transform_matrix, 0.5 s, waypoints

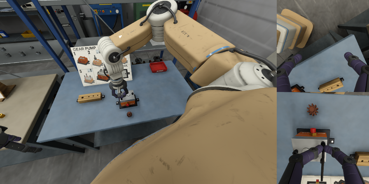R 395 -188 122, 4 -1 -100, 50 86 1, 0, tips 0 -7 145, 0 9 146. L 402 236 191, 1 -2 -100, 86 50 0, 97, tips 0 57 146, 0 -56 146. Base. Head -41 52. Camera 74 -49 598, 46 -41 -79, -66 -75 0
right matrix: -0.863 0.504 0.038 0.395 0.504 0.864 -0.011 -0.188 -0.038 0.009 -0.999 0.122; gripper: 0.000; thumb: 0.000 -0.007 0.145; index: 0.000 0.009 0.146
left matrix: -0.504 0.864 0.009 0.402 0.864 0.504 -0.020 0.236 -0.022 -0.002 -1.000 0.191; gripper: 0.097; thumb: 0.000 0.057 0.146; index: 0.000 -0.056 0.146
base: 0.000 0.000 0.000
head: -0.720 0.910

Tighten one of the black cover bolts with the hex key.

right matrix: -0.863 0.504 0.018 0.395 0.504 0.864 0.004 -0.188 -0.014 0.012 -1.000 0.122; thumb: 0.000 0.019 0.130; index: 0.000 -0.025 0.124
left matrix: -0.504 0.864 0.009 0.402 0.863 0.504 -0.021 0.236 -0.023 -0.003 -1.000 0.191
head: -0.719 0.910
